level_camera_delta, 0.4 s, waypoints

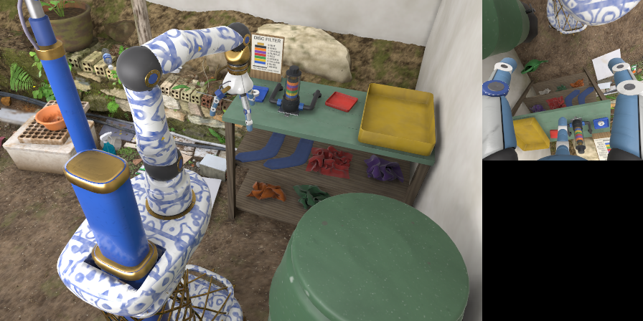R -10 664 974, 1 100 -1, -43 1 90, 142, tips 0 -82 147, 71 41 147, -71 41 147. Base. Camera 1041, 0 66 75, 100 0 0

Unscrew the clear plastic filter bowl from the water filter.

R500500500 B592493512
